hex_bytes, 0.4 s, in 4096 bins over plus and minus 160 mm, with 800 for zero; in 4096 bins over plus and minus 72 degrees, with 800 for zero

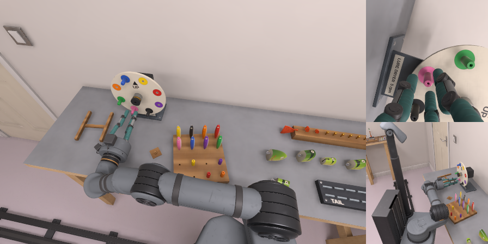R -220 587 486, 18 0 98, -87 -48 16, 29. Base. Camera 669, 0 79 61, 100 0 0

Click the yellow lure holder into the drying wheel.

7436E04778D79887EAC69800800800
